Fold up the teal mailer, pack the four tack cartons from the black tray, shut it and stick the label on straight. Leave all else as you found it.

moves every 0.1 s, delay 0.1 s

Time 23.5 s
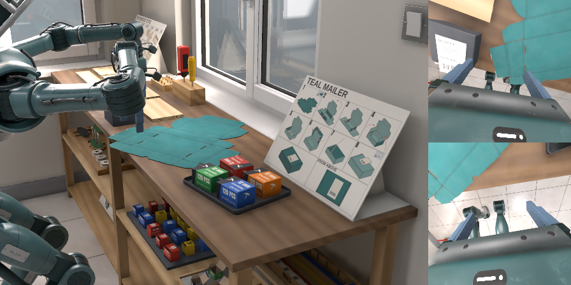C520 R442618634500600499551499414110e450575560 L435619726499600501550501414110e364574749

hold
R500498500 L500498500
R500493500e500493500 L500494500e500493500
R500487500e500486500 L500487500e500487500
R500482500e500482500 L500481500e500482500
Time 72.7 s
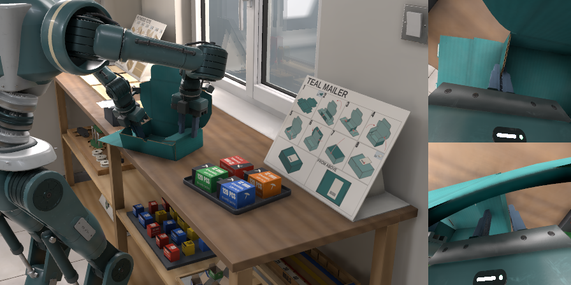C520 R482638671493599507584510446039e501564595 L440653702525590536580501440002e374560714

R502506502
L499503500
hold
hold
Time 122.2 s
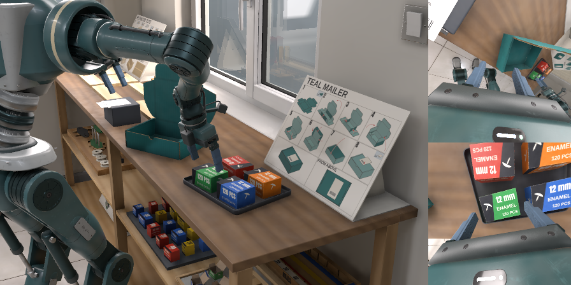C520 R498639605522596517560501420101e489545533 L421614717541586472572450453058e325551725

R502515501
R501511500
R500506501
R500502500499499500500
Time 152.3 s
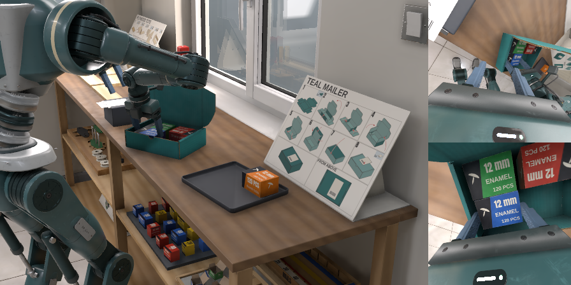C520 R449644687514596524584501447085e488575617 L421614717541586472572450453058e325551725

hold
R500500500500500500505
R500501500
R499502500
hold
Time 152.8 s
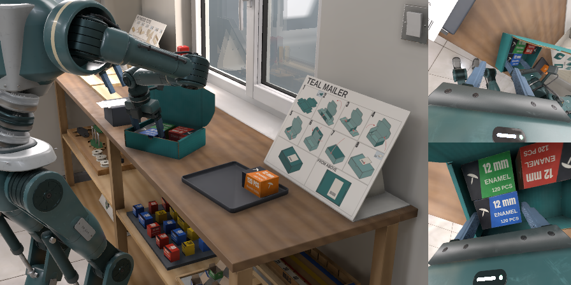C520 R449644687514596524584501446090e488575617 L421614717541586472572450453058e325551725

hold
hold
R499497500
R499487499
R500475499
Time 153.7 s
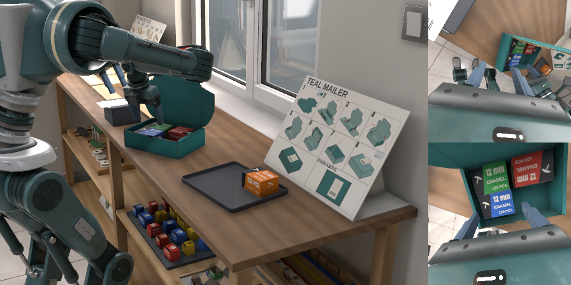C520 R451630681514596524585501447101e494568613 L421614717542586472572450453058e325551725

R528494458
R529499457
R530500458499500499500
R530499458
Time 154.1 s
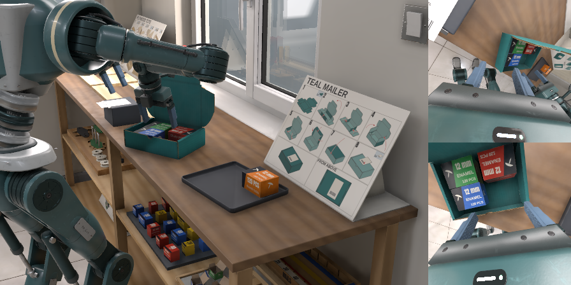C520 R464628662514596524585501447101e502565590 L421614717542586472572450453058e325551725

R530499458e509483446
R530500458
R530499458
R531500458499501500500
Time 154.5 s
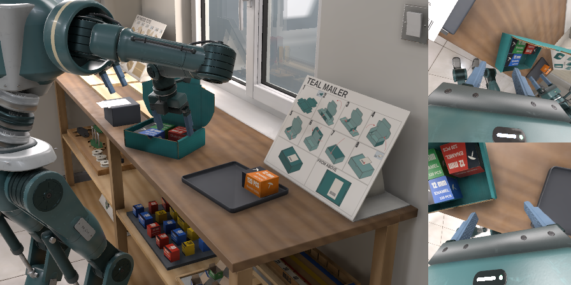C520 R477628643515596524585500447101e503557565 L421614717542586472572450453058e325551725

R533500460499503500500
R535501462499504500500
R537501464499506500500
R538502466500508500500
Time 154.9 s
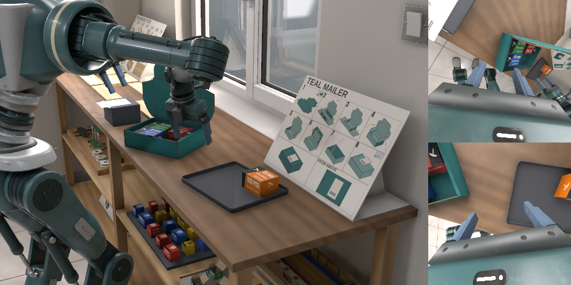C520 R494628624516596522580500440101e496550544 L421614717542586472572450453058e325551725

R540503468500510500500
R542503470499511500500
R543503471499512500500
R543504472500513499500
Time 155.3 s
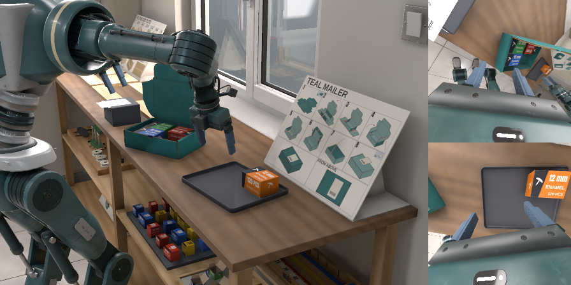C520 R510629612519596519570501429101e490545533 L421614717541586472572450453058e325551725

R543504472500513499500
R540503474499512500500
R535503477499511500500
R528502482500509499500
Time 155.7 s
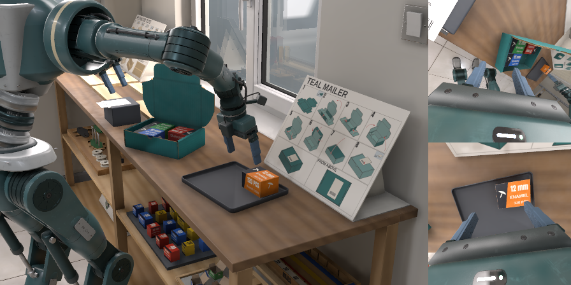C520 R527631600522596515555500417101e487543530 L421614717541586472572450453058e325551725

R518501488500505499500
R509501494500503500500
R504500498
R501500500
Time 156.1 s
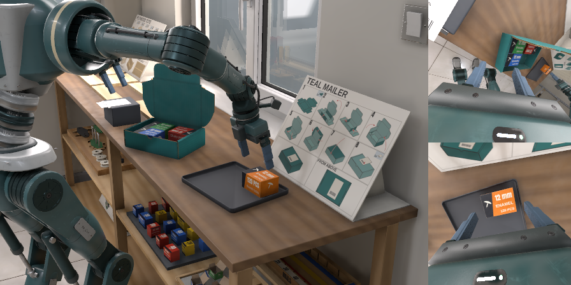C520 R533631596523596514551500414101e487543530 L421614717541586472572450453058e325551725

hold
hold
R502511503
R504522505
R504525503
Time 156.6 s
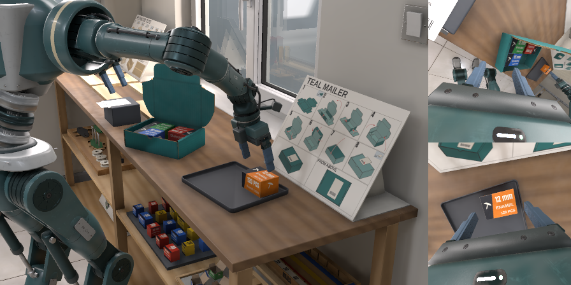C520 R534638597523596514551500414101e489545533 L421614717541586472572450453058e325551725

R503521502
R501516501
R500512500500499500500
R500506500
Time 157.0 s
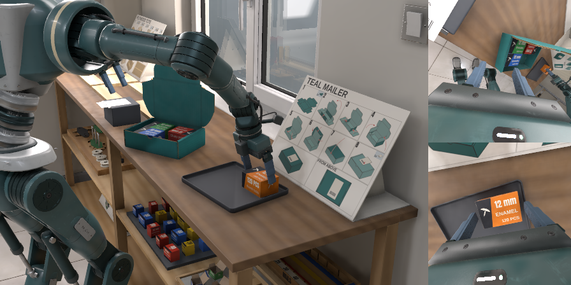C520 R534644598523596514551500414101e492547536 L421614717541586472572450453058e325551725

hold
R500500500
R500500500500500500497
hold
hold
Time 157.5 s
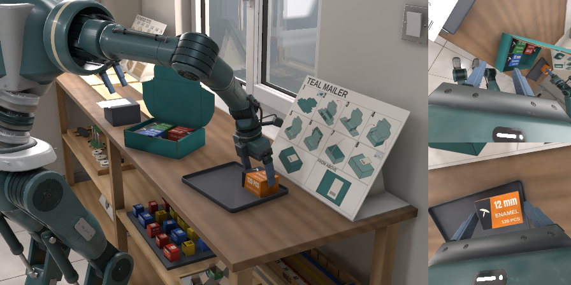C520 R534644598523596514551500414098e492548536 L421614717541586472572450453058e325551725

R500500500500500500497
hold
R500500500500500500497
hold
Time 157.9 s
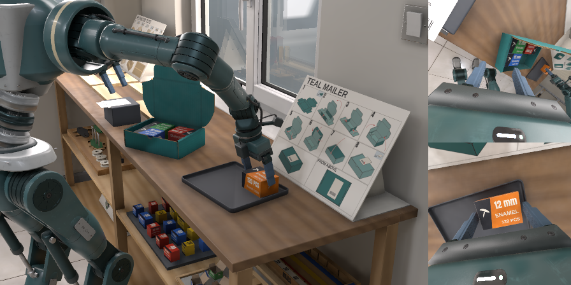C520 R534644598523596514551500414092e492548536 L421614717541586472572450453058e325551725

R500500500500500500497
hold
R500500500500500500497
hold
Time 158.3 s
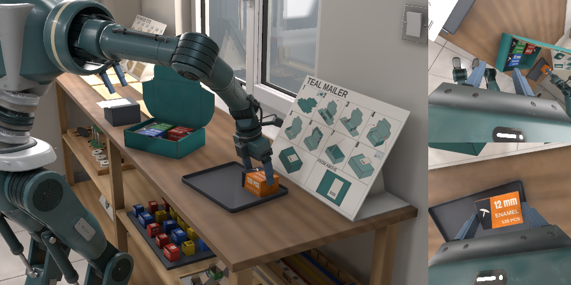C520 R534644598523596514551500414086e492548536 L421614717541586472572450453058e325551725

R500500500500500500497
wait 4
R500487500
R500473500
R499463501
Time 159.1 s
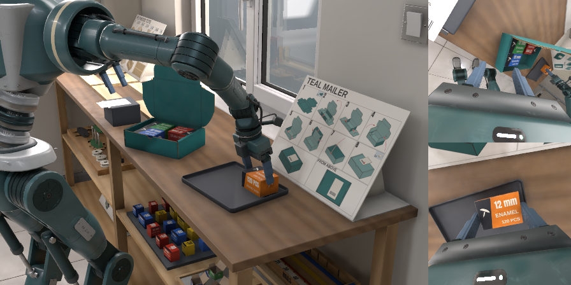C520 R534640598523596514551500414085e490546534 L421614717541586472572450453058e325551725

R494460503500499500500e490493484
R481469512500495500500e493496489
R468482521500491500500e498499496
R460492526500489500500e502501503
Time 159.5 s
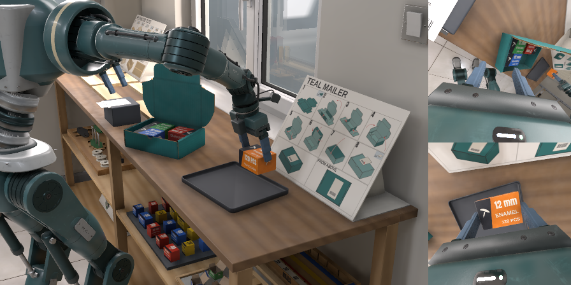C520 R528626601523596515556500417085e487543530 L421614717542586472572450453058e325551725

R457498528500488500500e506504507
R456499529500488500500
R456499530501489500500
R458500531501489501500
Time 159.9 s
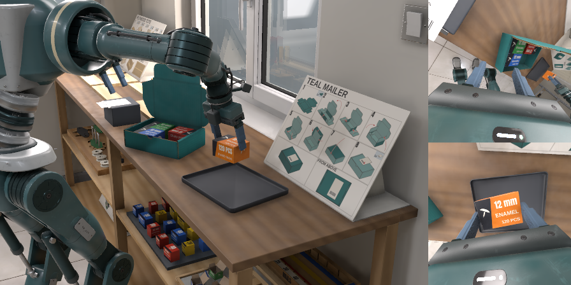C520 R507624616520596520571500430085e491546535 L421614717541586472572450453058e325551725

R459500532500490501500
R461500535500491500500
R463501538501493500500e518512543
R466502540501494501500e516513548
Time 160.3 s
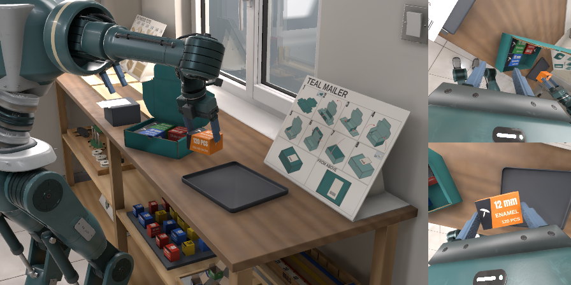C520 R490625632516596522580500440085e499552549 L421614717541586472572450453058e325551725

R469501542500495500500e513516552
R471502544500497500500e509516557
R474502546
R476503546
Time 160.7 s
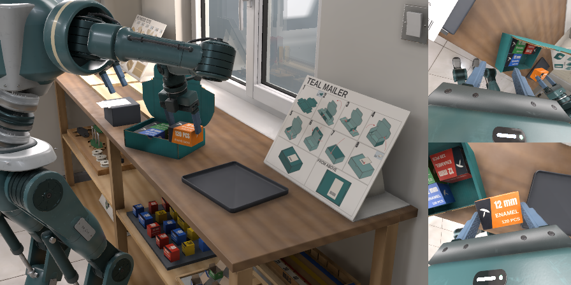C520 R479626649515596523583500444085e504558574 L421614717541587472572450453058e325551725

R477503546
R479502540
R483502533
R489501523
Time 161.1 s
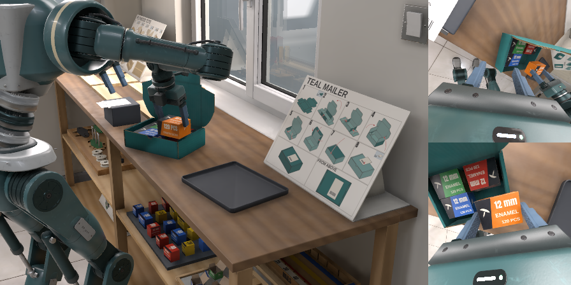C520 R469627670515596522583500444085e501564595 L421614717541586472572450453058e325551725

R493500514
R497500506
hold
hold
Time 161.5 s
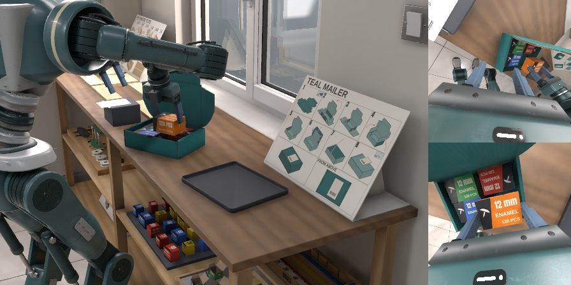C520 R467627674515596522583500444085e500564599 L421614717541586472572450453058e325551725

hold
hold
R500509500e499501501
R500519501e498505502
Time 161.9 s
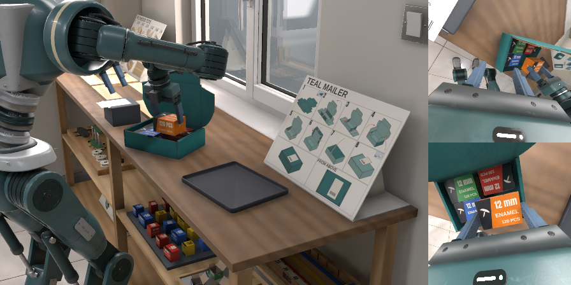C520 R467629674515596523583500444085e500565599 L421614717541586472572450453058e325551725

R500522501
R501521501
R501517501
R501511501
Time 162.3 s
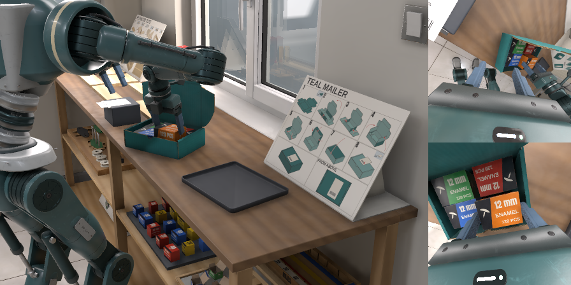C520 R468638674515596523583500444085e499569600 L421614717541586472572450453058e325551725

R503506500
R505502498
R506501498
R504501499
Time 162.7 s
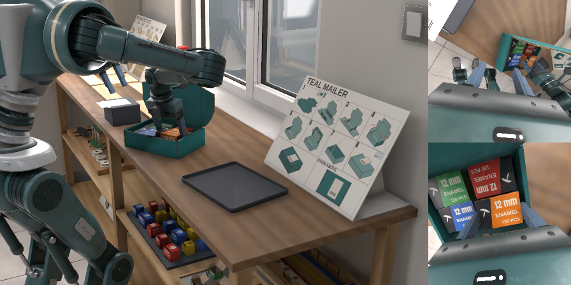C520 R469640674515596523583500445085e499569599 L421614717541586472572450453058e325551725

R502506499
R501511499
R500512499
R500510499
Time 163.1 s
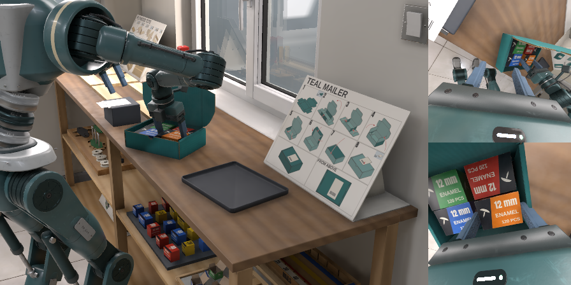C520 R470643674515596523583500444085e498571598 L421614717541586472572450453058e325551725

R500505500
hold
hold
R500502500500499500505 L505493499497496500526
L511484498494492500500
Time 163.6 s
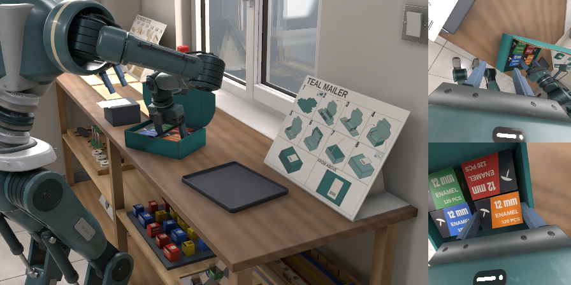C520 R470644674515596523583500445085e498571598 L421614716542586471573450454058e325551725

R500501500 L516478498492490500500
R501499500 L520475497490488499500
R501490500 L523474496489487499500
R500481499500501501500 L525476498489487499500
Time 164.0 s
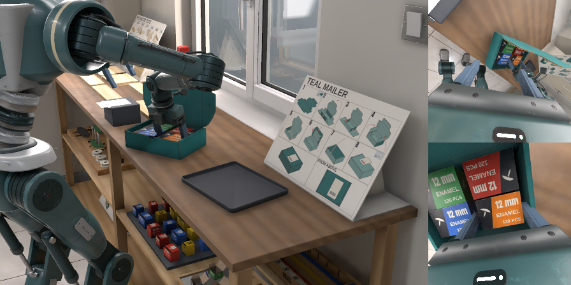C520 R470643674515596523584500445090e498571598 L430602715548581467580444477084e330549725

R493480496498501502500e503489502 L531480499490487499500
R487485492495500503500 L536486501490487499500
R481491489493500504500 L535492502492488499500e526499500
R478497488492500505500 L531497503494491499500e524499500
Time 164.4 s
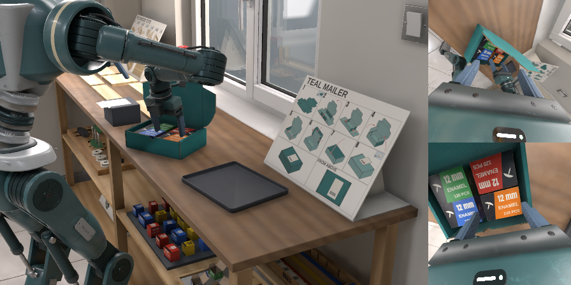C520 R466636671512598518583500445090e499567599 L443596715554576465581442499084e340548725

R479501489493500504500 L522499502496494499500
R485503491495500503500 L514499502497496500500
R492505496497500502500 L506498501
R496511498
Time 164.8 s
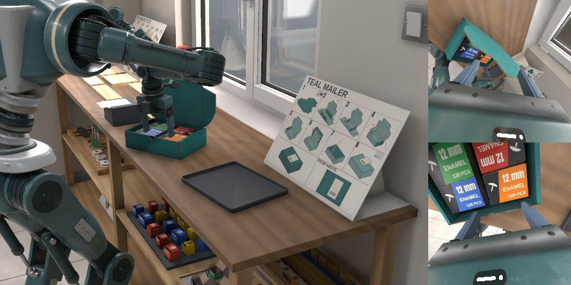C520 R458637667506599509583500445090e498570602 L452595715557574466581442509084e346548725

R499511500 L500501500
R500509500 L500500500
R500510499
hold
